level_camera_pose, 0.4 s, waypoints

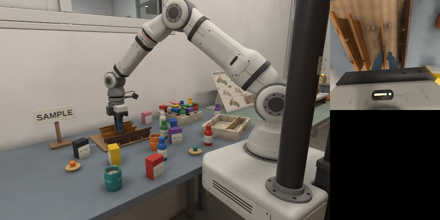R -214 317 880, 0 100 0, 60 0 -80, 18. Base. Camera 368, -1 25 97, 100 3 0
R446579470500600500560500420018 B500500500

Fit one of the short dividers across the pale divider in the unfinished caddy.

R446581470500600500560500420000
